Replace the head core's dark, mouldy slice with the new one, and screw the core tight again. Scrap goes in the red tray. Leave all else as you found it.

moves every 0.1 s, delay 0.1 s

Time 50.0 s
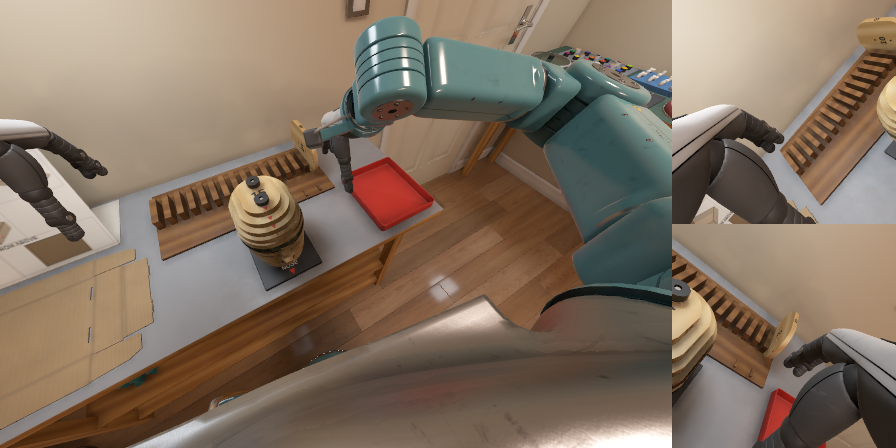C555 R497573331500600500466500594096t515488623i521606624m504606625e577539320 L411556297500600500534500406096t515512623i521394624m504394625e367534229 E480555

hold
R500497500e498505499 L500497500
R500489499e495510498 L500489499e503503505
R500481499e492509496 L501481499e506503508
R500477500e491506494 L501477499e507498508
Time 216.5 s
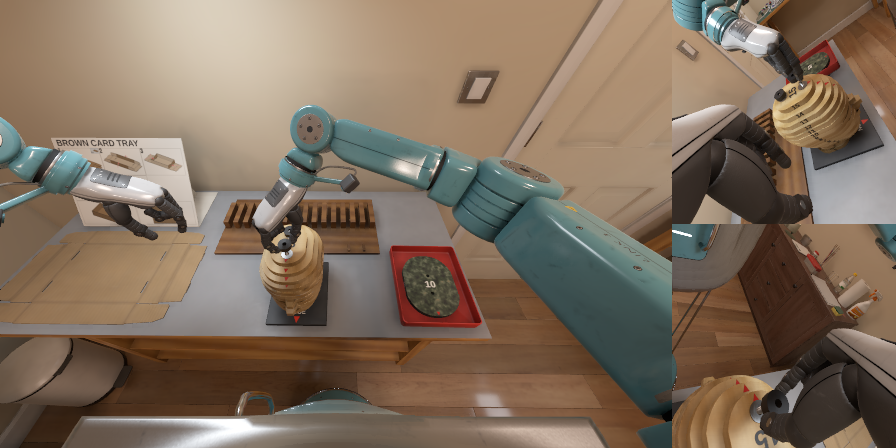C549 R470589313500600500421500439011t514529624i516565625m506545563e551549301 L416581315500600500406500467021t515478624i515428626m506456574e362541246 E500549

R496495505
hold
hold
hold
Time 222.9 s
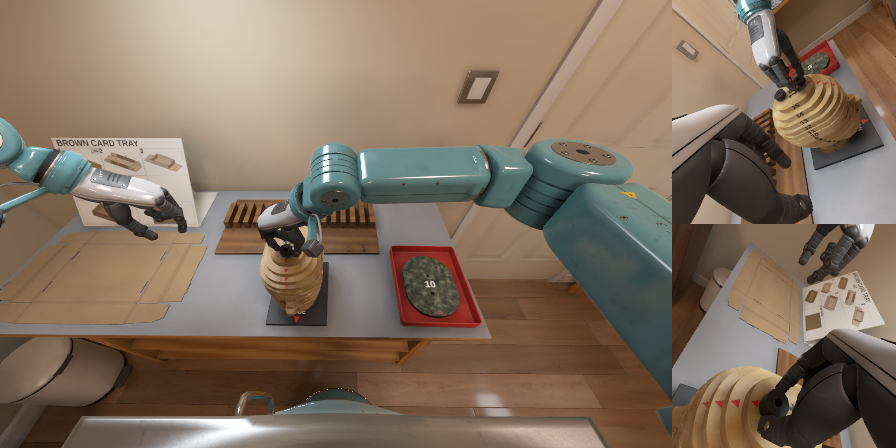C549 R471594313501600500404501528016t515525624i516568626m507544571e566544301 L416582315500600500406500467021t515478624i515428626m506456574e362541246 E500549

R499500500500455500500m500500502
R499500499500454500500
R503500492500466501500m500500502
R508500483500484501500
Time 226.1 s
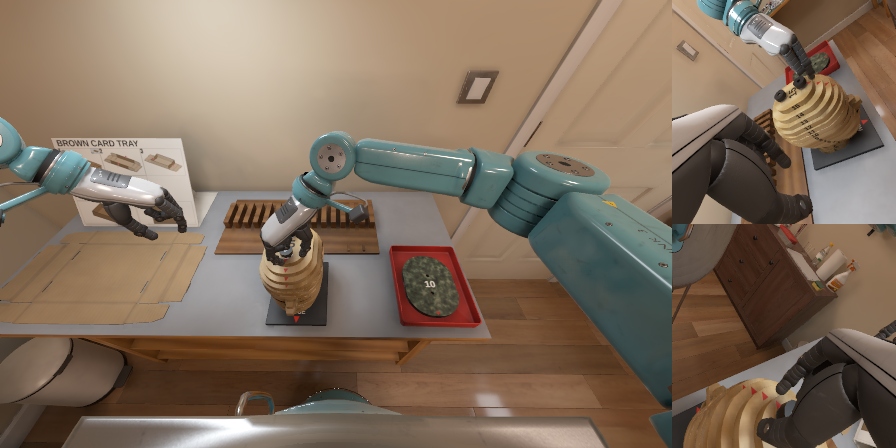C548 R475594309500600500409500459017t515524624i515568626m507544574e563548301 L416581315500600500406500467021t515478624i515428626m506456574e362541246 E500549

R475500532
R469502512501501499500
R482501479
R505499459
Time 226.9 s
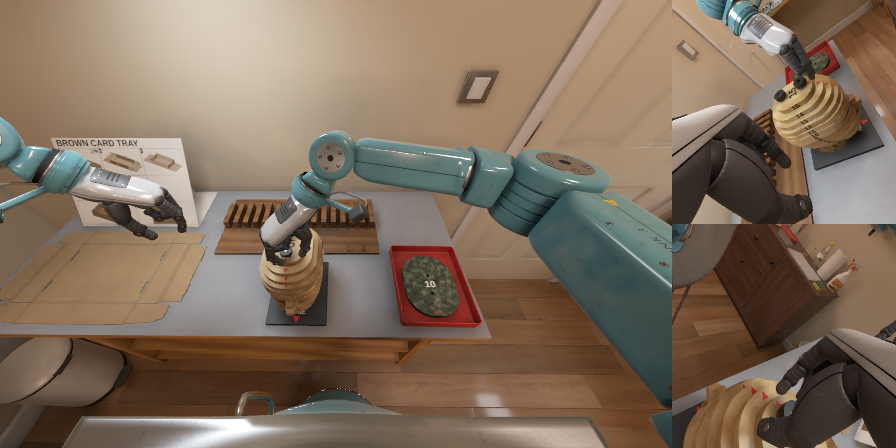C548 R475594309500600501409500459017t515524625i515569626m507544574e563547302 L416581315500600500406500467021t515478624i515428626m506456574e362541246 E500549

R475500531e464499501
R469501512t499499500e466497500
R482501480e491498500
R506499460
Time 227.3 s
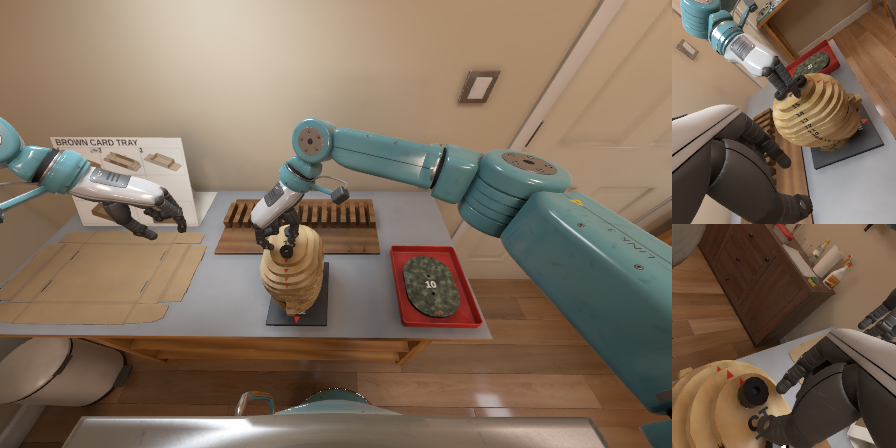C549 R466595316500600500409500458016t515525624i515569626m507544574e552547301 L416581314500600500406500467021t515478624i515428626m506456574e362541245 E500549

R525499469
R532500489t511506500
R518500520t506506500
R495501541t501502500
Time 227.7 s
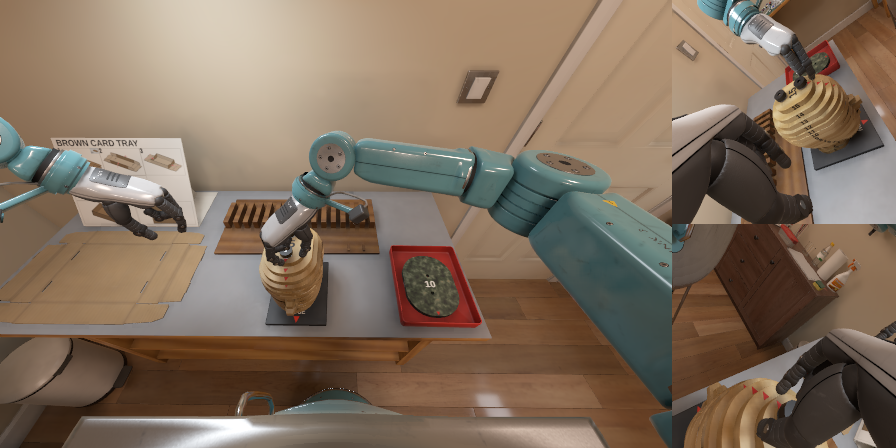C548 R475594311500600500409500459017t516524624i516569626m507544574e563548301 L415581315500600500406500467021t515478624i515428626m506456574e362541246 E500549

R475501531
R469502512e467495500
R482500479e492496500
R505498459e521497501
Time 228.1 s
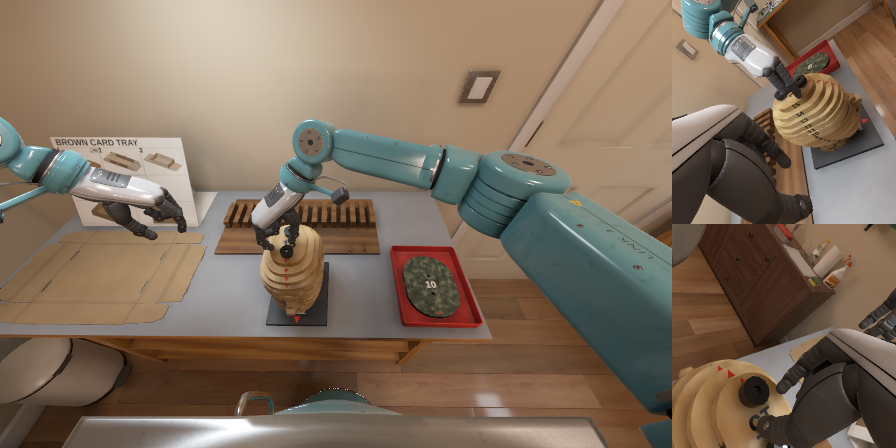C549 R466595316500600500409500458016t515525625i515569626m507544574e552548301 L416581314500600500406500467021t515478624i515428626m506456574e362541245 E500549

R524500469e535499500
R532500490t511507500e534501498
R518500520t507507499e511501499
R495501540t502502500e480501501
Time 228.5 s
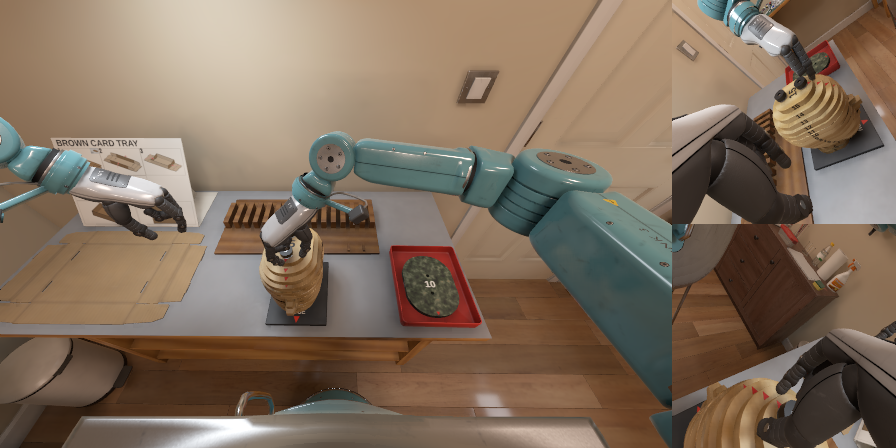C548 R475595311500600500409500458017t516525624i516569626m507544574e563548301 L415581315500600500406500467021t515478624i515428626m506456574e362541246 E500549

R481501533t499500500
R483501516
R492500491
R502499481
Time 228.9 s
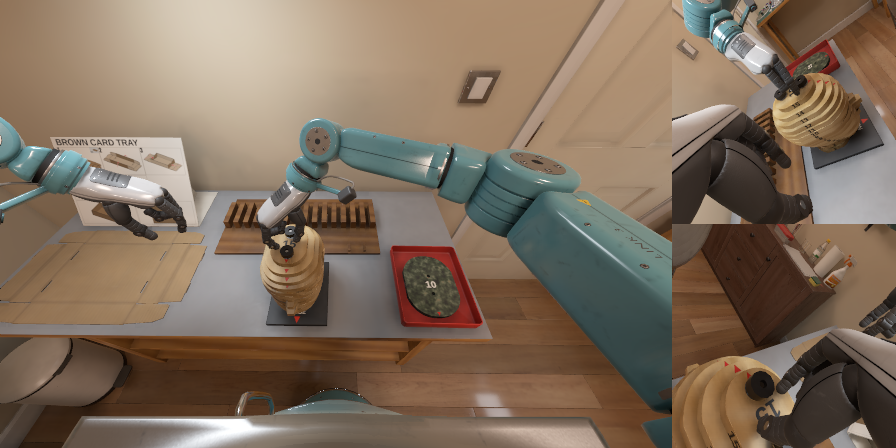C549 R469595316500600500409500458016t515525624i515569626m507544574e555547301 L416581314500600500406500467021t515478624i515428626m506456574e362541245 E500549

R505500485
R503501494
hold
hold
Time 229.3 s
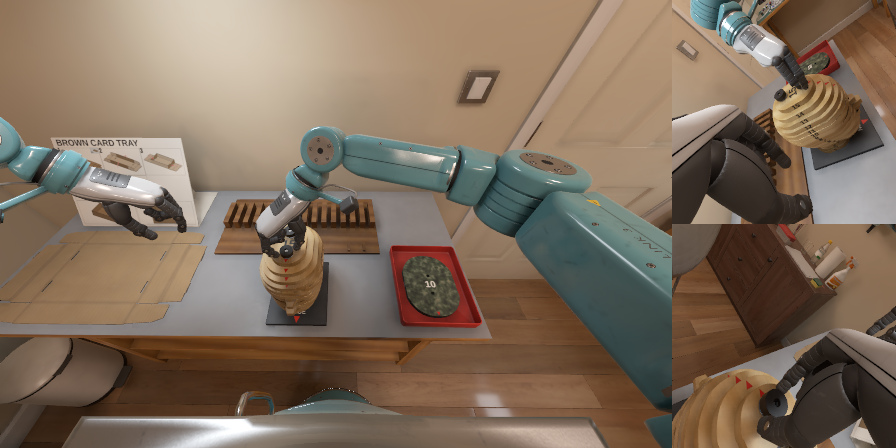C549 R470595313500600500409500459016t515525624i515569626m507544574e558548301 L416581315500600500406500467021t515478624i515428626m506456574e362541245 E500549

R500499500500488500500t500499500i500501500
R500499500500477500500t500497500i500503500
R499500500499482500500
R499500500500493500500
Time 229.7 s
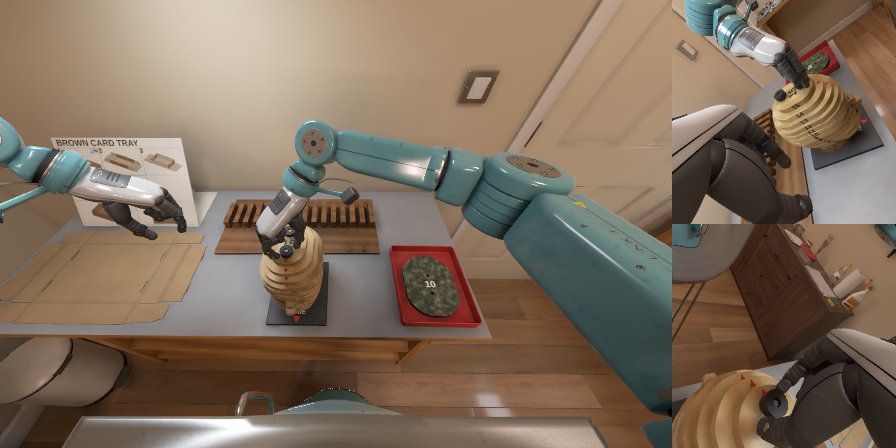C549 R470595313500600500419500441019t515523624i515570626m507544574e554549301 L416581315500600500406500467021t515478624i515428626m506456574e362541245 E500549

hold
R501500500500500500500
hold
R500500500t500504500i500497500
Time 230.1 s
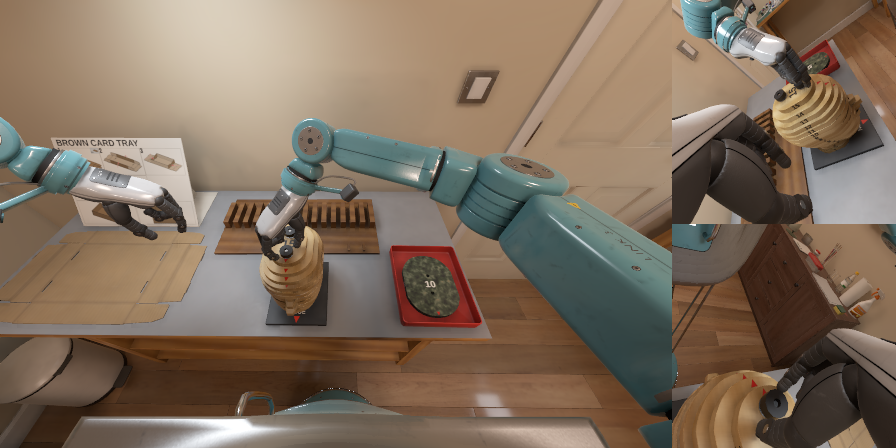C549 R471595313500600500421500439021t515522624i515572626m507544574e552549301 L416581315500600500406500467021t515478624i515428626m506456574e362541246 E500549

Rt500509500i500491500
Rt500506500i500494500
Rt500505500i500494500
Rt501508498i501490497
Rt502524491i504474490m500500497
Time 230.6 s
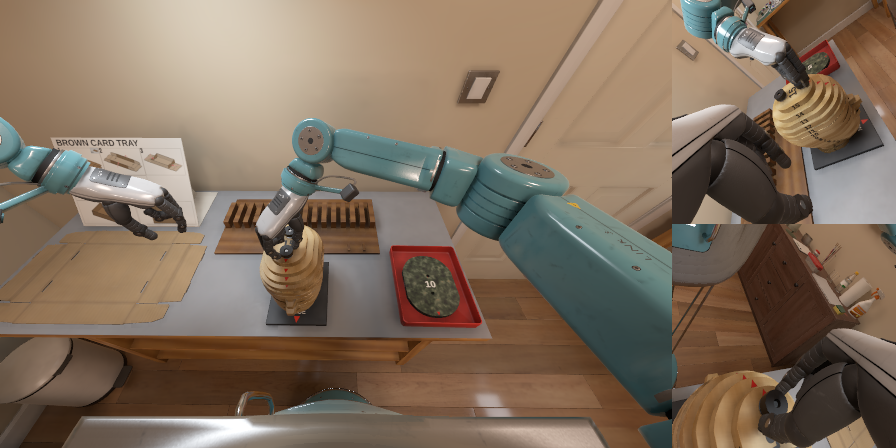C549 R470595313500600500420500439013t515527625i515567626m507544574e552549301 L416581315500600500406500467021t515478624i515428626m506456574e362541246 E500549

Rt504538482i507462480
Rt504540480i508460478m500500497
R500500500500502500500t505541479i509459477m500500497
R500500500500514500500i508459477m500500497e513495501
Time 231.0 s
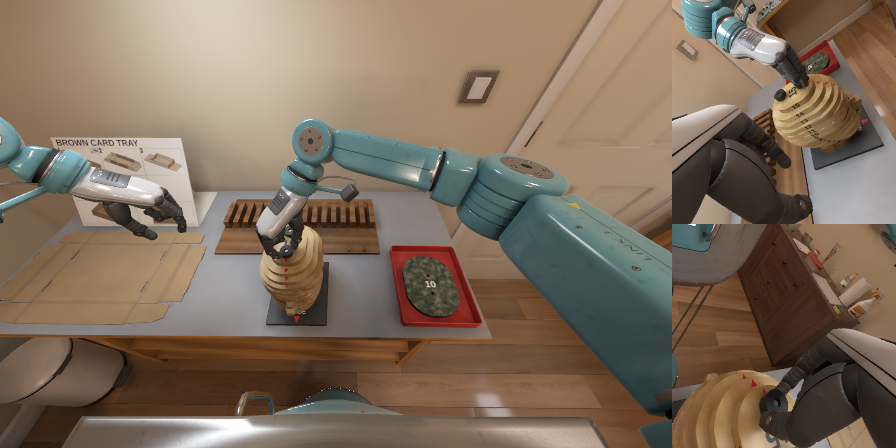C549 R470595313500600500420500440009t516530624i515564625m507544570e552549301 L416581315500600500406500467021t515478624i515428626m506456574e362541246 E500549

R500500500500527500500t505540480i508460478m500500497
R500500500500534500500t505537482i507462480m500500497
R500500501500536500500t506535484i506464482m500500497
R500499501500536500500t508533485i505466484m500500497
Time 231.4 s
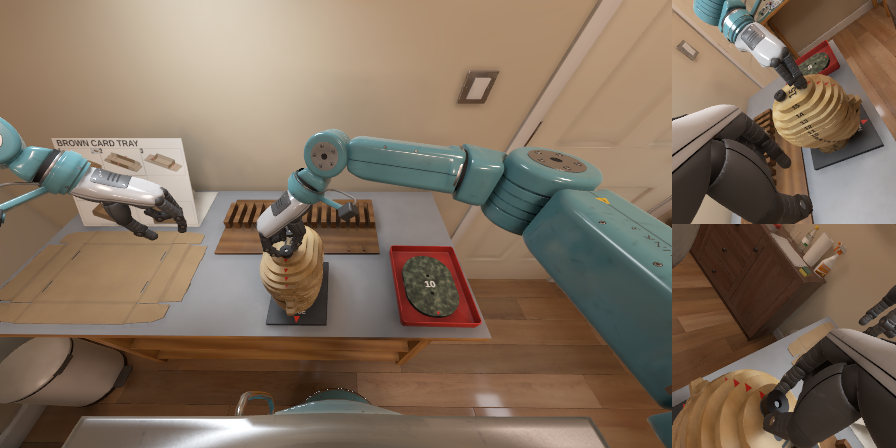C549 R470595313500600500402500481009t511530624i517564625m507544566e562545302 L416581315500600500406500467021t515478624i515428626m506456574e362541246 E500549

R500499501500536500500t509531487i504468485m500500497
R500500502500536500500t510530488i504469486
R500500501500536500500t510529488i503470487m500501498
R500500501500536500500i503471487
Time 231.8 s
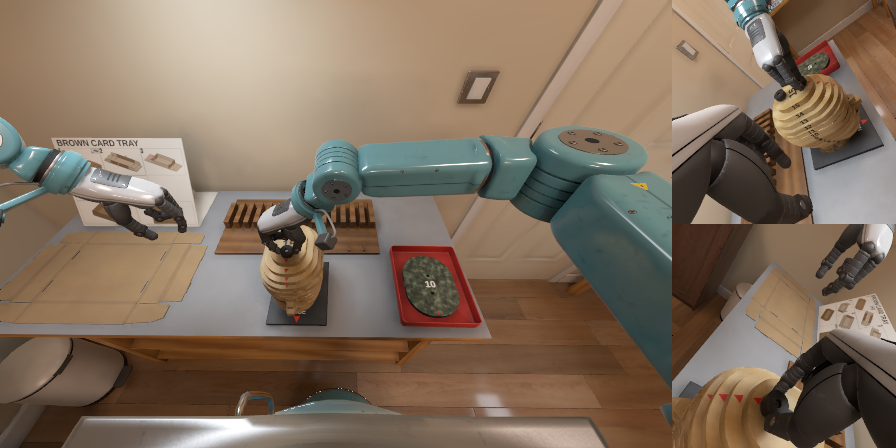C549 R470595312500600500405500532009t511530624i517564625m507545563e566539302 L416581315500600500406500467021t515478624i515428626m506456574e362541246 E500549

R500500501500536500500t510529489i504471488e490495501
R500499501500536500500i503471487
R500499501500536500500t510530488i504470487
R500500501500536500500t508530488i505471488
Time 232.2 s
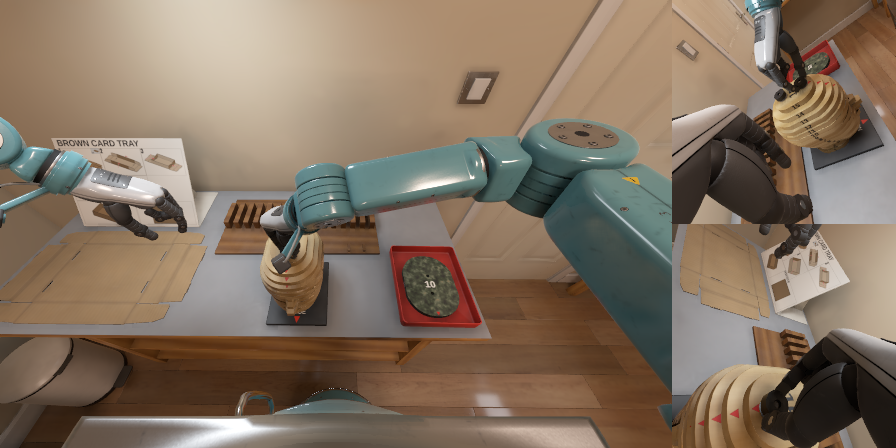C549 R471595313500600500433500574010t513530624i515564625m507545563e560539302 L416582315500600500406500467021t515478624i515428626m506456574e362541246 E500549

R500499501500534500500e473500500
R500499500500522500500t508529489i504473489
hold
Rt510530488i502472488
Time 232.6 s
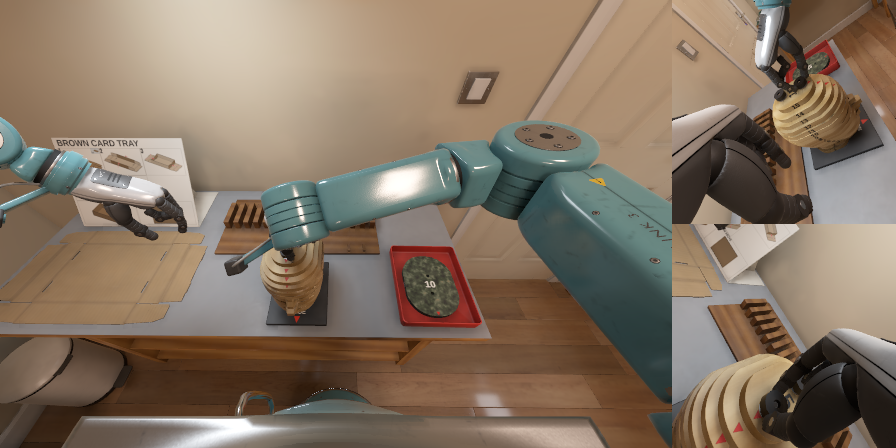C549 R471595313500600500460500592010t512530624i518563625m507545563e553539302 L416582315500600500406500467021t515478624i515428626m506456574e362541246 E500549

hold
Rt509523492i501477491
Rt503508498i500492498
Rt500499500i499500500
R500500500t500499500i499501500
Rt500499500i499502500
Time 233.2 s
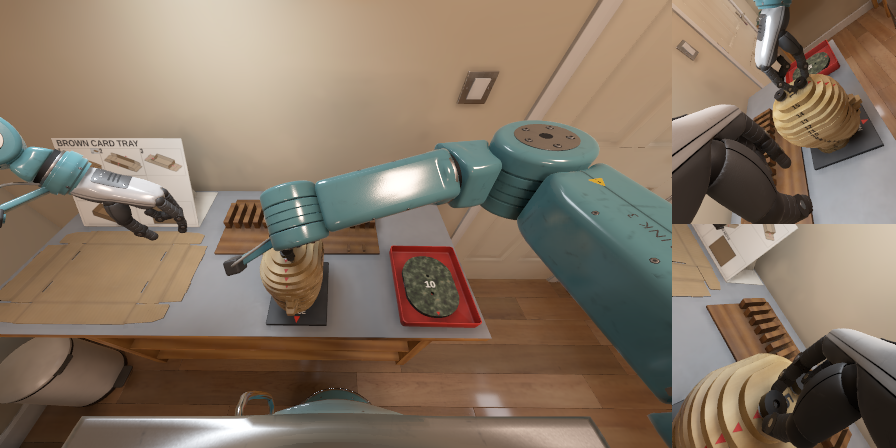C549 R470595313500600500460500592013t511527624i519565626m507545563e553539302 L416582315500600500406500467021t515478624i515428626m506456574e362541246 E500549

Rt501499500i500502500
Rt501494500i500506500m500499502
R500500500t502494500i498506500m500499505
Rt502496500i497504500m500500506
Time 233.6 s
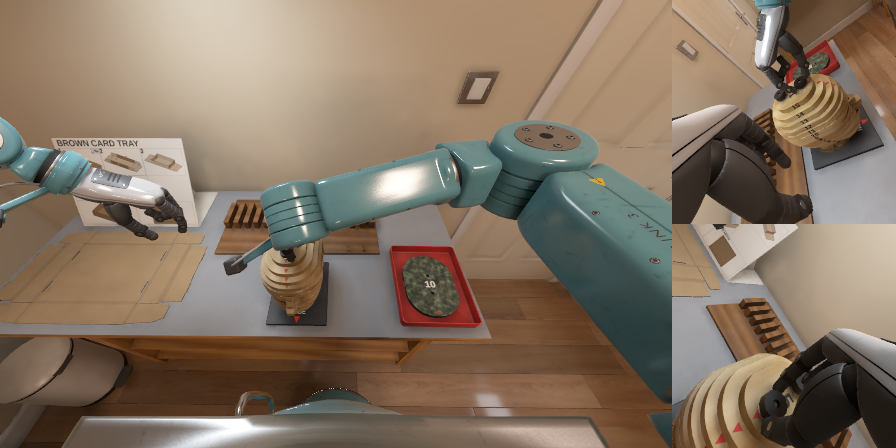C549 R470595313500600500460500592016t512525624i519568626m507545563e553539302 L416582315500600500406500467021t515478624i515428626m506456574e362541246 E500549

Rt502499500m500500506
R500500500500497500500m499500506
R500500500500481500500i499500499m499499505
R500501500500463500500
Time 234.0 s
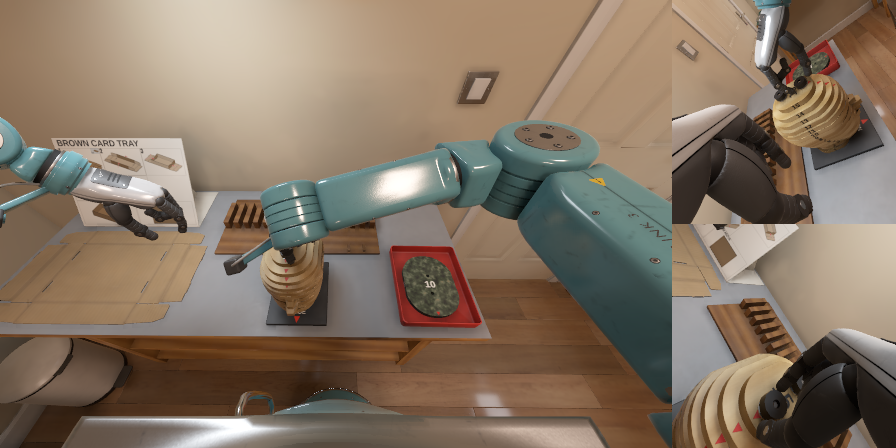C549 R470595313500600500456500590022t514521624i516572626m506544572e556539302 L416582315500600500406500467021t515478624i515428626m506456574e362541246 E500549

R501501500500454500500e530496499
R501500500500452500500
R500499500500455501500e515493499
R499499501500458501500
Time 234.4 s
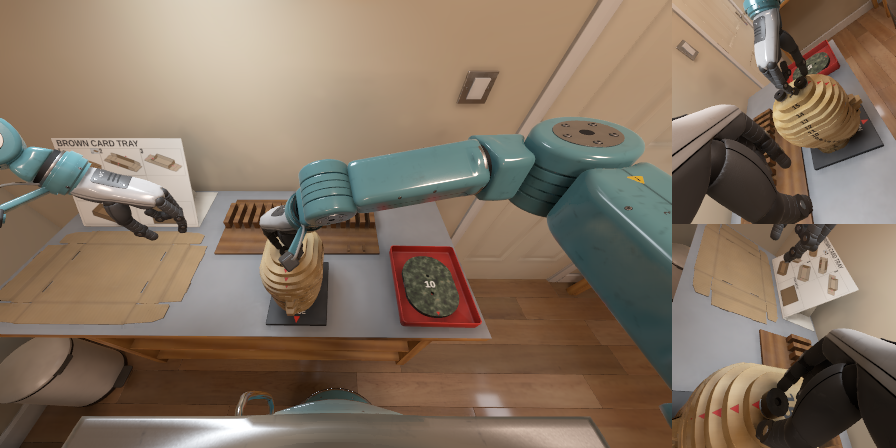C549 R471595312501600500410501544021t514521624i515572625m506543574e565537302 L416582315500600500406500467021t515478624i515428626m506456574e362541246 E500549

R500500502500460500500
R499499501500459500500
R500500499500464501500
R500500499500478501500
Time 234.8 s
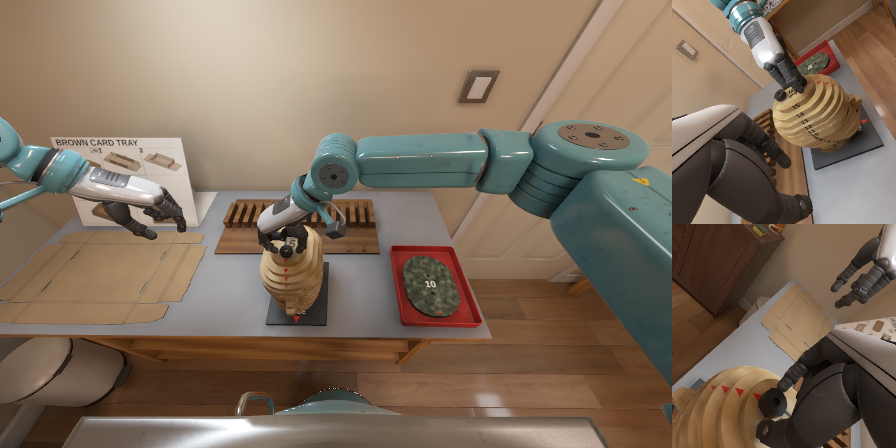C549 R471595313501600500400501495021t514521624i515572625m506543574e564540302 L416581315500600500406500467021t515478624i515428626m506456574e362541245 E500549

hold
hold
Rt501501500
Rt501507500i500495500
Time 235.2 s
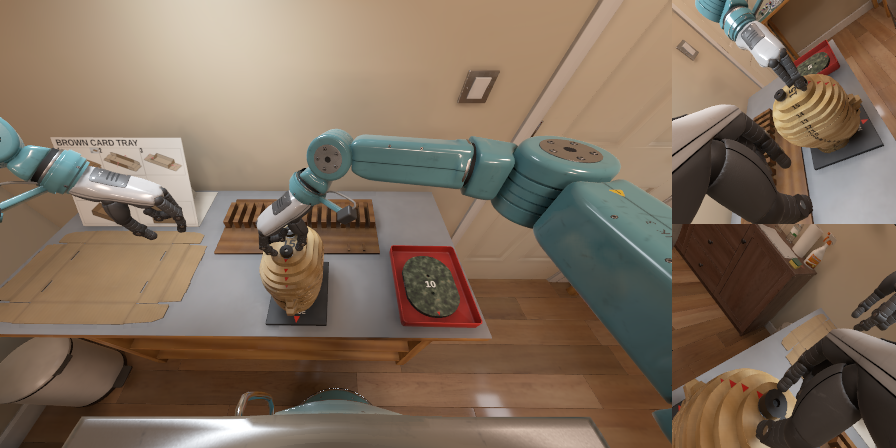C549 R470595313500600500403500476021t514521624i515572625m506543574e562543302 L416581315500600500406500467021t515478624i515428626m506456574e362541246 E500549

Rt501511500i500489500
Rt500508500i500491500
Rt501512497i501489497m500500499
Rt503527489i504474489m500500497
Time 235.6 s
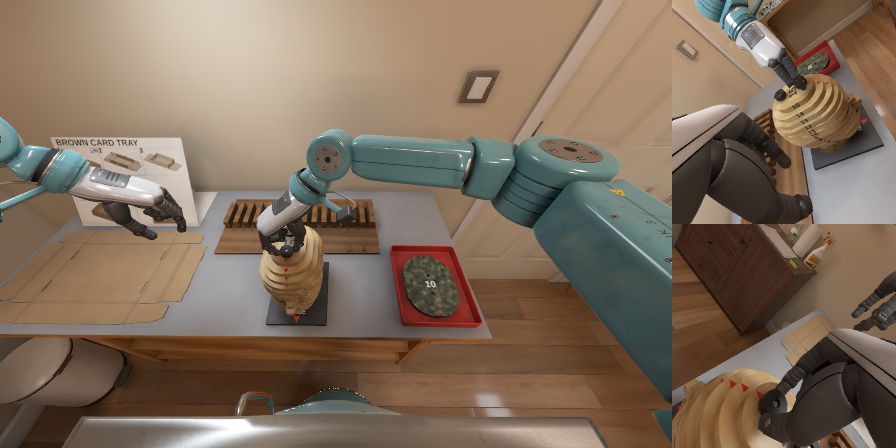C549 R470595313500600500403500476011t515528625i515566626m506543574e562543302 L416581315500600500406500467021t515478624i515428626m506456574e362541246 E500549

R500500500t505540479i507462479
R500500500500505500500m500500497
R500499500500511500500t506541479i508461479m500500497
R500499500500515500500m500500497
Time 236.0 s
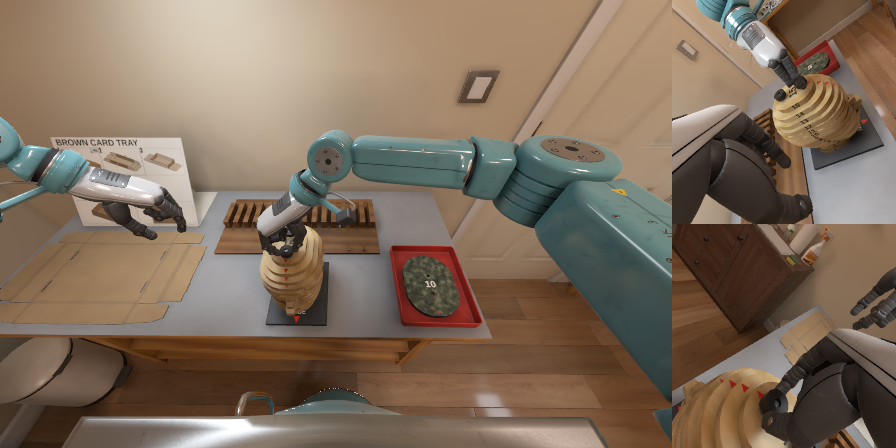C549 R471595312500600500402500480009t513530623i516565625m506543570e562543302 L416581315500600500406500467021t515478624i515428626m506456574e362541245 E500549

R500499500500516500500t509540479m500500497
R500499501500516500500
R500499501500516500500t511540480i507462480m500500497
R500499501500516500500
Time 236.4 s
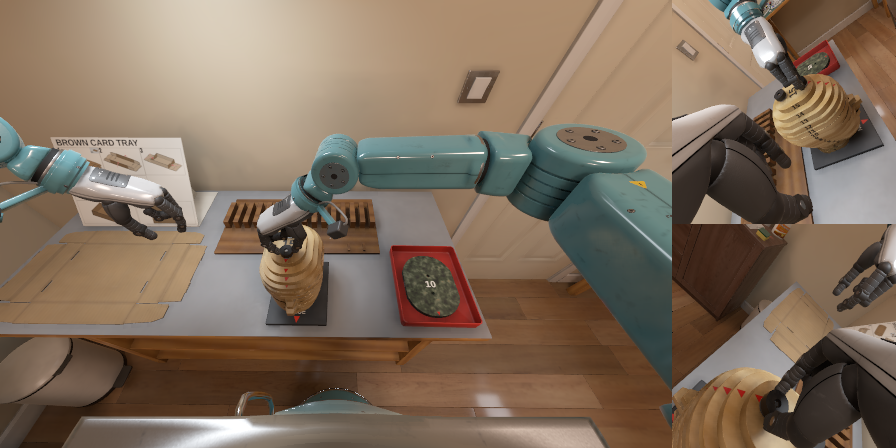C549 R471595312500600500400500506009t512530624i516564625m506544566e565539301 L416581315500600500406500467021t515478624i515428626m506456574e362541245 E500549

R500499501500516500500i507463480m500500497
R500499501500516500500t509539481i507464482m500501498
R500499501500516500500
R500499500500516500500
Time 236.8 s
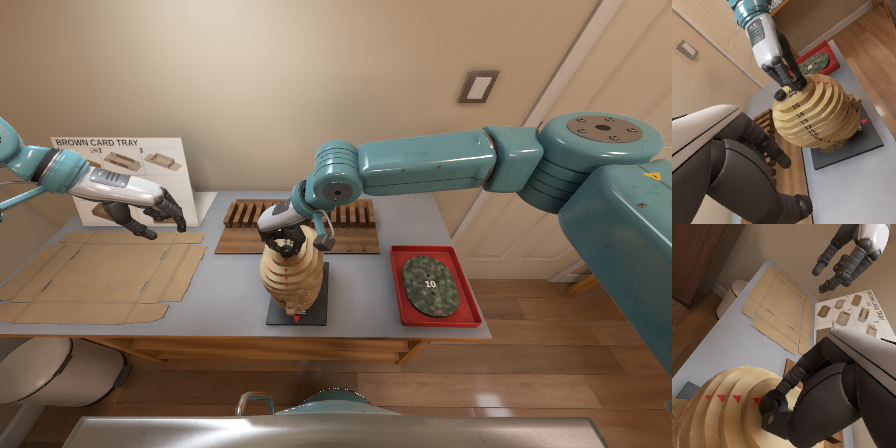C549 R471595313500600500404500528010t514530624i515565625m506544563e566536301 L416581315500600500406500467021t515478624i515428626m506456574e362541246 E500549

R500499500500517500500t508538482i507465483m500501499
R500499501500517500500t508537482
R500499501500516500500t508537483i507466484
R500499500500516500500
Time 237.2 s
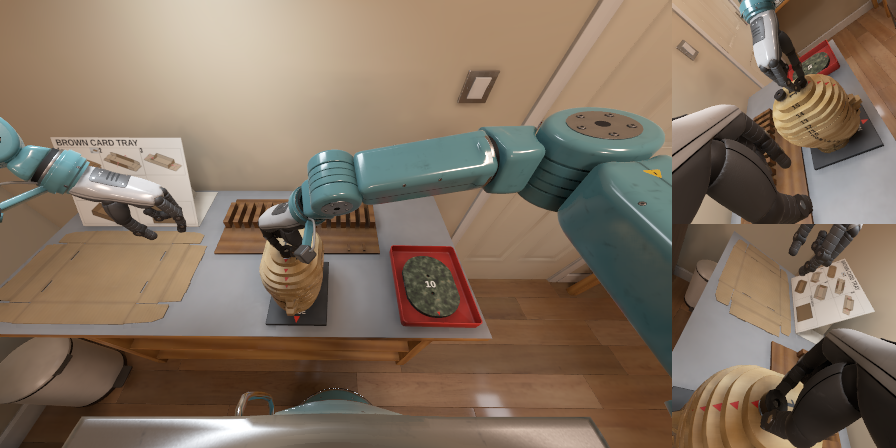C549 R471595313500600500413500550010t515530624i515564625m506545563e564536302 L416581315500600500406500467021t515478624i515428626m506456574e362541246 E500549

R500499500500516500500
R499499500500516500500e492498500
R499499500500516500500t506536483i506467484
R500500500500516500500
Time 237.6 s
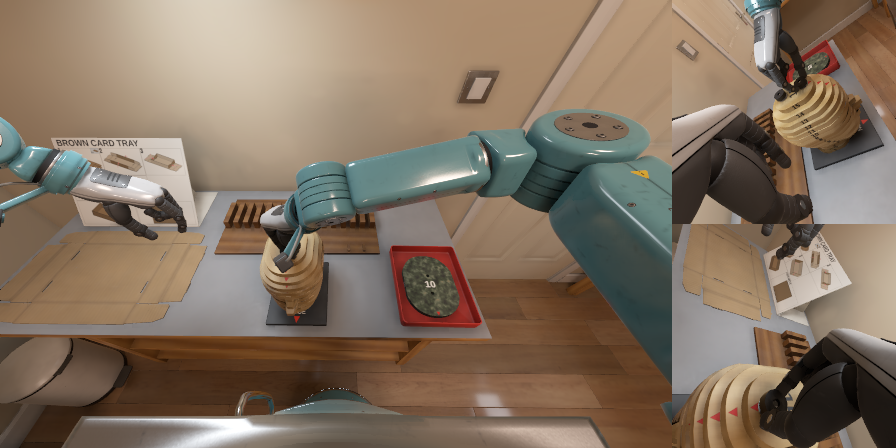C549 R471596313500600500427500568010t515530624i515564625m506545562e561536302 L416582315500600500406500467021t515478624i515428626m506456574e362541246 E500549

R500500500500516500500
R499499500500513500500t508537482i505465482
R500499500500509500500t509539481i505464481
R500499501500507500500
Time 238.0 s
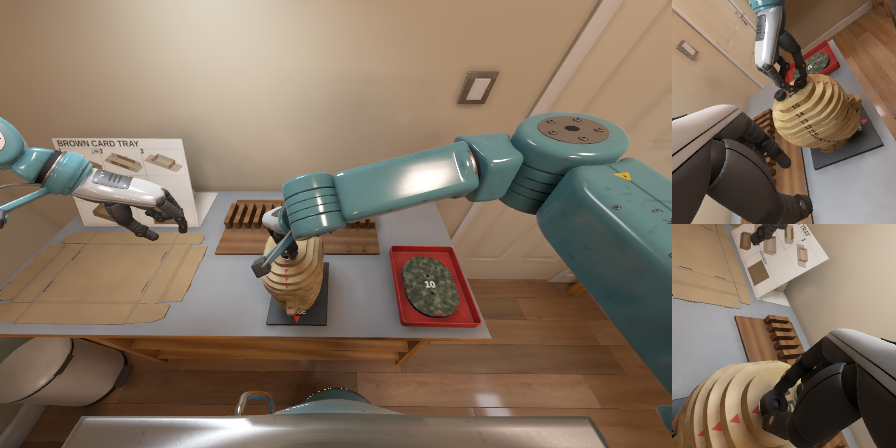C549 R471596313500600500439500580010t512530624i517564625m506545562e559537302 L416582315500600500406500467021t515478624i515428626m506456574e362541246 E500549

R500499501500506500500
R500499501500505500500
R500499501500505500500t511538481i506465482e494496500
R500499501500509500500
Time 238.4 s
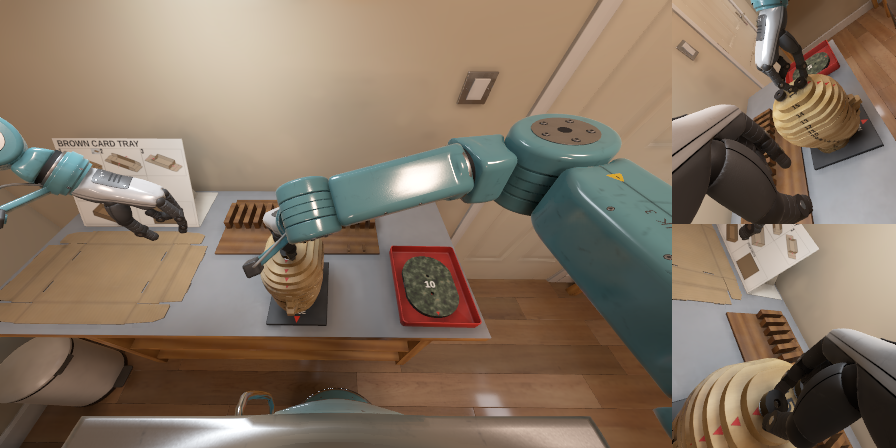C549 R470595313500600500447500585010t513530624i516564625m506545562e556537302 L416582315500600500406500467021t515478624i515428626m506456574e362541246 E500549

R500499501500513500500
R500499500500513500500t509538482i507466483
R499499500500509500500
R499499500500506500500
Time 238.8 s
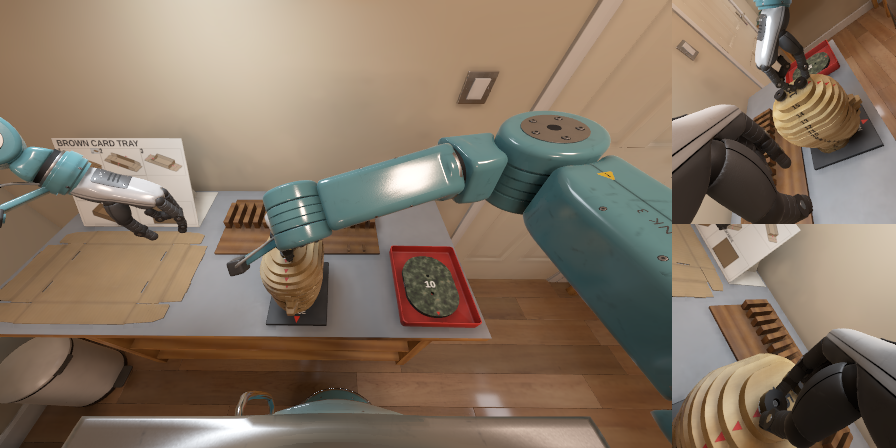C549 R471595313500600500461500592010t516530624i515564625m506545562e553537302 L416582315500600500406500467021t515478624i515428626m506456574e362541246 E500549

R499499500500505500500t507537482i506467484
R499499500500506500500
R499499500500506500500
R499500500500508500500t508538482i506465483
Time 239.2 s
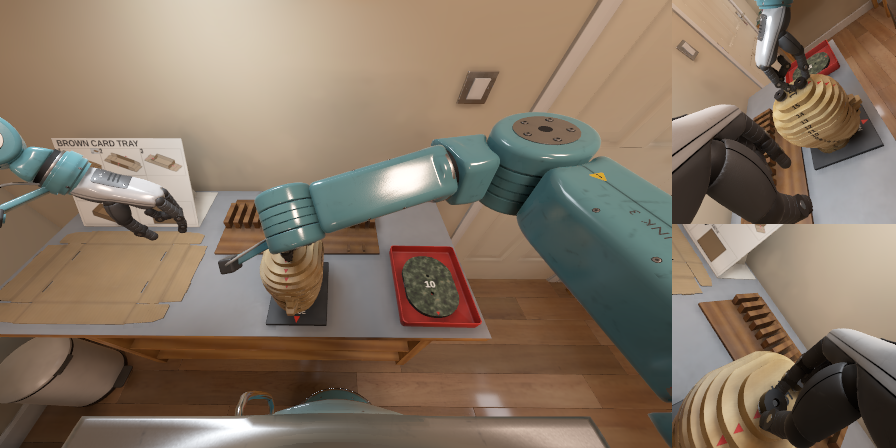C549 R471595313500600500468500595010t515530624i517564625m506545562e551537302 L416582315500600500406500467021t515478624i515428626m506456574e362541246 E500549

R499500500500512500500t508539481i505464482
R499499500500515500500
R499499500500516499500t509538482i506465483e484511498
R500500501500514499500
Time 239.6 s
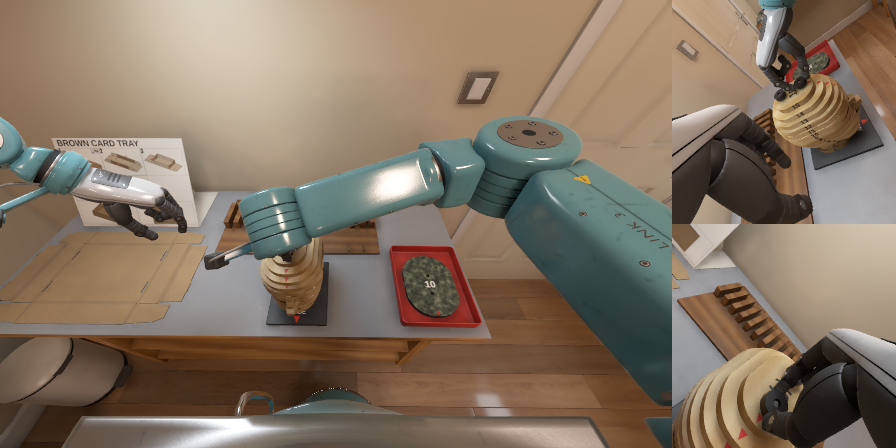C549 R470595313500600500487500599010t512530624i517565625m506545562e546539301 L416582315500600500406500467021t515478624i515428626m506456574e362541246 E500549

R500500501500510500500
R500500500500499500500t514538482i505466483 L500500500
hold
hold
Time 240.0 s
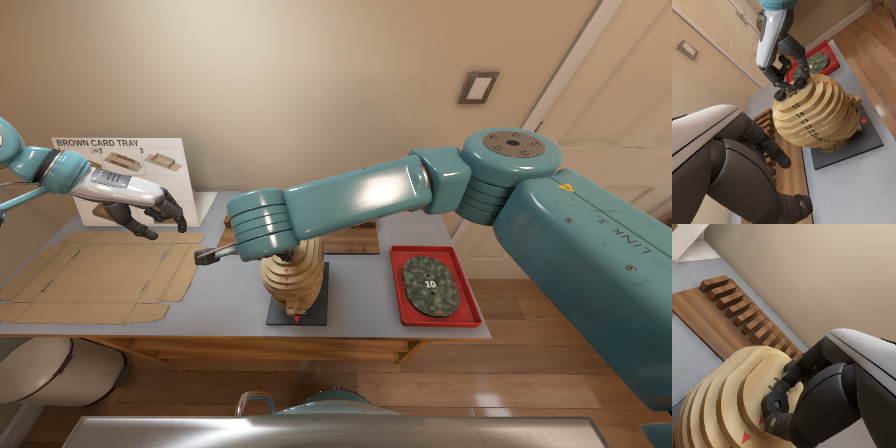C549 R470595313500600500490500599010t511530624i517564625m506545562e545541301 L416581315500600500406500467021t515478624i515428626m506456574e362541246 E500549

hold
Rt515538481
hold
R500500500500504500500
R500500500500508500500
R500500500500510500500
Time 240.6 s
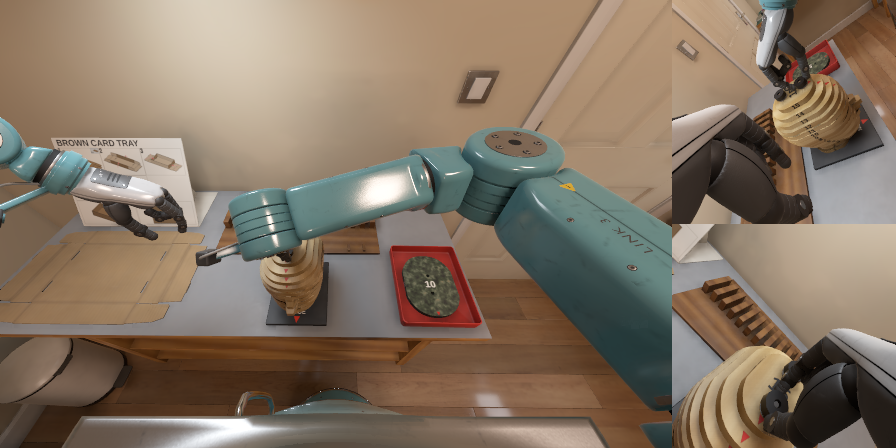C549 R471595313500600500493500600010t512530624i516564625m506545562e544541301 L416582315500600500406500467021t515478624i515428626m506456574e362541246 E500549

R497500500500510500500t514537482i506468485
R496500500500509500500
R496500500500508501500
R496500500500508501500t514536483i506470486
